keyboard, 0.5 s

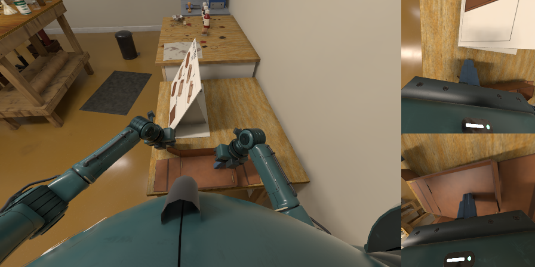R 64 590 326, -44 90 5, 90 43 9, 0. L -124 583 432, 29 89 37, 96 -29 -4, 0. Base. Head -5 50. Camera 605, 0 77 64, 100 0 0

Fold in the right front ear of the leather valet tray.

R> f3 L> d29 s94
